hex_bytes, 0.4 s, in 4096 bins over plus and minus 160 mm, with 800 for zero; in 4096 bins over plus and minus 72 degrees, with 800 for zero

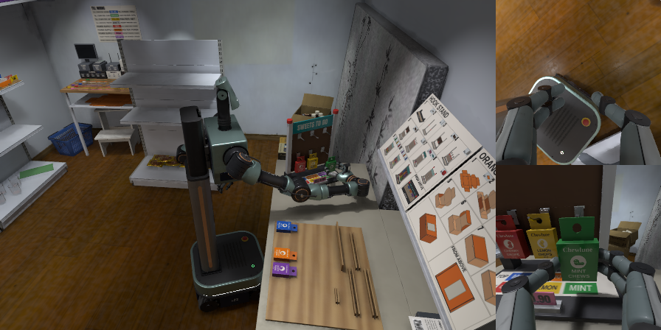R 431 986 1465, -43 7 90, 90 0 43, 50, tips 0 -34 145, 12 34 146, -12 34 147. L -202 1307 1709, -36 93 6, 68 22 70, 39, tips 0 29 146, 12 -28 146, -12 -28 147. Base. Camera 1878, -2 55 84, 100 3 0

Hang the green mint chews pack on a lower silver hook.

88C7F28947EA7DC7F3B84800800800800800800800800800800800800800800800AF8800800800800800800800800800800800800
